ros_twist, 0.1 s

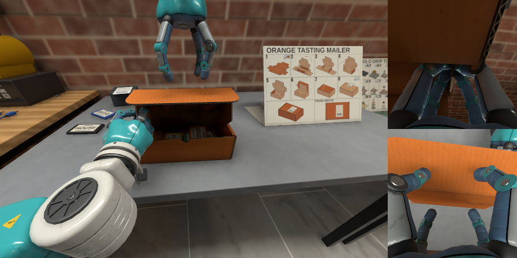R 447 19 1001, -8 -2 -100, 57 82 -6, 75, tips 0 -45 123, 44 0 123, 0 44 123, -44 0 123. L 446 133 903, 99 12 5, -4 64 -77, 2, tips 0 7 123, 7 0 124, 0 -8 123, -7 0 122. Base. Head 0 33. Camera 166 1 1047, 84 0 -54, 0 -100 0

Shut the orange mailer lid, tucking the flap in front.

right_twist: {linear: {x: -0.004, y: 0.032, z: -0.100}, angular: {x: 0.00, y: 0.05, z: -0.01}}
right_gripper: {position: 0.076}
right_thumb: {thumb_x: 0.000, thumb_y: 0.000, thumb_z: 0.000}
right_index: {index_x: 0.000, index_y: 0.000, index_z: 0.000}
right_middle: {middle_x: 0.000, middle_y: 0.000, middle_z: 0.000}
right_ring: {ring_x: 0.000, ring_y: 0.000, ring_z: 0.000}
left_twist: {linear: {x: 0.000, y: 0.000, z: 0.000}, angular: {x: 0.00, y: 0.00, z: 0.00}}
left_gripper: {position: 0.000}
left_thumb: {thumb_x: 0.000, thumb_y: 0.000, thumb_z: 0.000}
left_index: {index_x: 0.000, index_y: 0.000, index_z: 0.000}
left_middle: {middle_x: 0.000, middle_y: 0.000, middle_z: 0.000}
left_ring: {ring_x: 0.000, ring_y: 0.000, ring_z: 0.000}
cmd_vel: {linear: {x: 0.000, y: 0.000}, angular: {z: 0.00}}
head: {pan: 0.00, tilt: 0.00}
